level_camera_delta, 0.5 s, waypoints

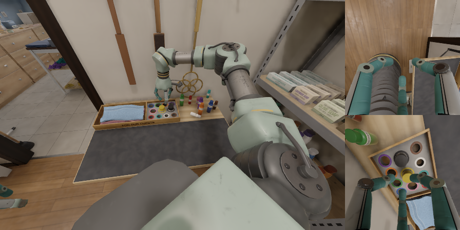R -47 436 555, -1 100 2, -70 1 -72, 37, tips 0 -27 146, 23 13 146, -22 13 146. L -456 400 41, -11 98 14, -58 -18 79, 48, tips 0 32 147, 27 -16 147, -28 -16 147. Base. Head -36 46. Camera 545, 0 72 69, 100 0 0

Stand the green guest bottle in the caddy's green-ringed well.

R583488549511512502494t500503501i497498501m503499501 L500500500500500500501t500500500i500500500m501501500 B500500500
